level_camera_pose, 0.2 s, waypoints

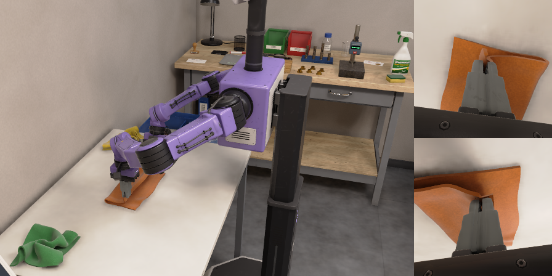R -214 960 1623, -13 91 -40, 95 1 -30, 2. L -287 959 1391, 0 100 1, -95 0 30, 3. Base. Camera 1159, 1 46 89, 100 -2 0
R446740656487591460595501470002 L428740598500600501405500530003 B500500500

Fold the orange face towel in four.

R449742655487591460596501471000 L429742597500600500404500528000
